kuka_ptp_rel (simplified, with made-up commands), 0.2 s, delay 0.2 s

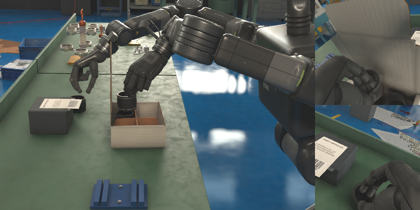R joints 115 49 -112 86 -93 38 -131, 657 -228 74, 7 34 -94, 100 -2 6, 12, tips 15 33 124, 24 60 125, 6 61 125, -10 40 66, -22 39 60. L joints 119 -2 -98 94 72 -107 148, 505 -59 123, 29 -12 -95, -61 -79 -9, 1, tips 15 -39 124, 24 -55 125, 6 -55 125, -10 -43 56, -22 -41 51. Torso joints 182. Base. Camera 552 1104 548, -10 -92 -37, -100 9 3

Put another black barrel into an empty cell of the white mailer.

R: GRIP(12.4)
L: PTP_REL {A1 -0.17, A2 0.58, A3 -0.78, A4 0.35, A5 -0.41, A6 -1.11, A7 1.73}
L: GRIP(0.0)
